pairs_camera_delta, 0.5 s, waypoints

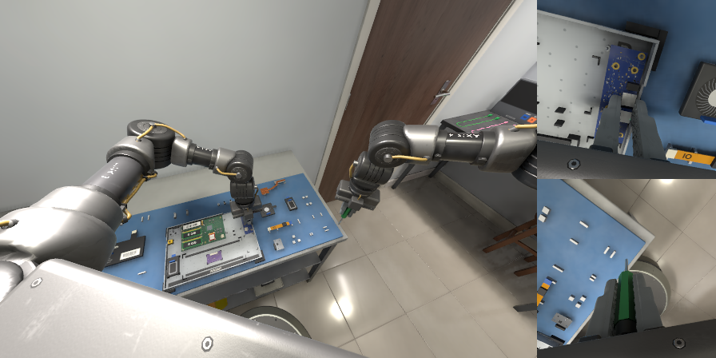R 265 111 608, 0 67 74, 92 29 -26, 16. L -82 167 734, 0 67 74, 95 -23 21, 13. Base. Head 14 48. Camera 693, 0 -67 -74

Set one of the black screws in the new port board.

R: position x=+0 y=+0 z=+0 grip=-16 | L: position x=+0 y=+0 z=+0 grip=+15 | base forward=+0 left=+0 turn_left=+0.0 | head pan=-0.1 tilt=+0.0
